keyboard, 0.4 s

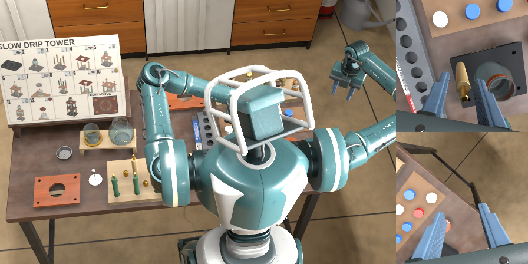R 545 1488 1254, 0 100 -1, 88 0 -47, 44. L 192 1563 1139, 6 99 14, 94 -1 -33, 34. Base. Camera 1708, 2 81 59, 100 -3 0

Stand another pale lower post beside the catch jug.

L> a15 r66 s5 k1 q3 j1 z12
